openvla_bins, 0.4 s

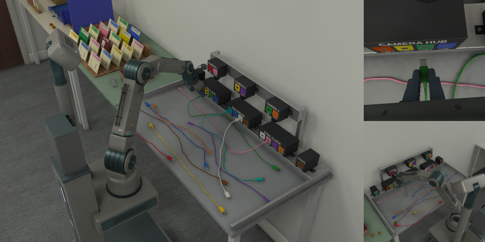R 108 -144 2116, 42 53 74, 57 48 -67, 13. Base. Camera 1279, -2 -79 -62

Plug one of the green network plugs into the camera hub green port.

136 136 138 128 130 130 1 128 128 128
